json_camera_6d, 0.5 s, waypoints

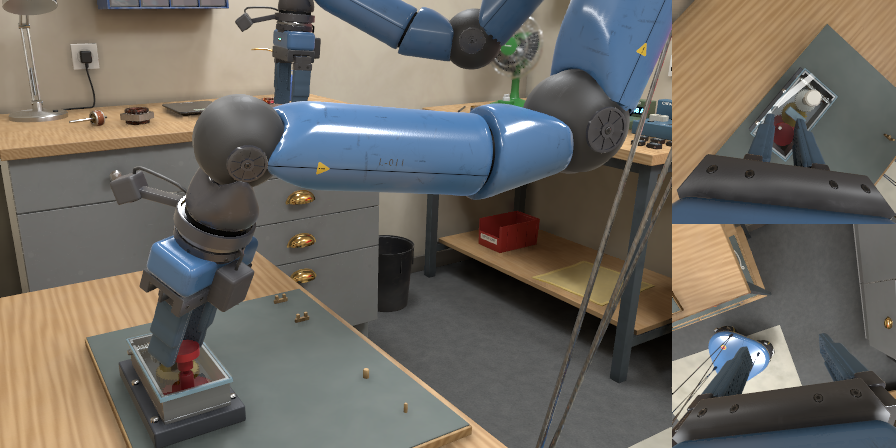R -83 -221 1178, -7 95 31, -36 -32 88, 94. L -154 113 634, -34 81 48, 50 -28 82, 28. Base. Camera 400, -1 -95 -31
{"right": {"position": [-0.083, -0.221, 1.178], "rotation": [-0.930, 0.046, -0.364, -0.359, -0.317, 0.878], "gripper": 0.094}, "left": {"position": [-0.154, 0.113, 0.634], "rotation": [-0.793, -0.524, 0.310, 0.503, -0.277, 0.819], "gripper": 0.028}, "base": [0.000, 0.000, 0.000]}

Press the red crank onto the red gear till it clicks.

{"right": {"position": [-0.082, -0.221, 1.178], "rotation": [-0.930, 0.045, -0.364, -0.359, -0.316, 0.878], "gripper": 0.094}, "left": {"position": [-0.153, 0.111, 0.633], "rotation": [-0.793, -0.525, 0.309, 0.503, -0.276, 0.819], "gripper": 0.047}, "base": [0.000, 0.000, 0.000]}
